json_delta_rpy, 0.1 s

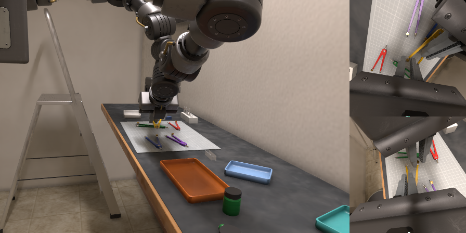R 487 -7 60, 21 72 -67, 96 -27 0, 5. L 531 23 68, 0 -1 -100, -100 0 0, 14. Base. Camera 105 -786 257, 50 84 -21, 87 -50 6

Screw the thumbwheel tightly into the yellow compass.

{"right": {"grip": 0.00}, "left": {"position": {"x": 0.0, "y": -0.1, "z": 0.0}, "rotation": {"roll": 0.4, "pitch": 0.1, "yaw": 10.5}, "grip": 0.20}}
